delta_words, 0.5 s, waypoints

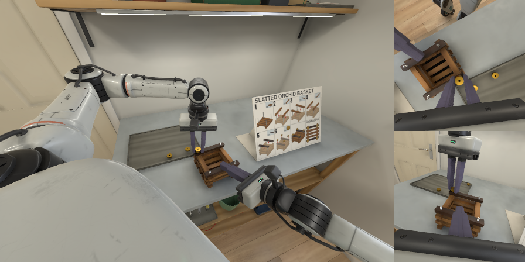R 103 420 294, -52 41 75, 82 -1 57, 0. L 5 418 378, 0 100 0, -100 0 -1, 24. Base. Head 43 40. Camera 520, 0 64 77, 100 0 0

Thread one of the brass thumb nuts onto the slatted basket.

R right 1 down 4 tipnear 1 L down 1 away 1 cw 59 close 24 B500500500
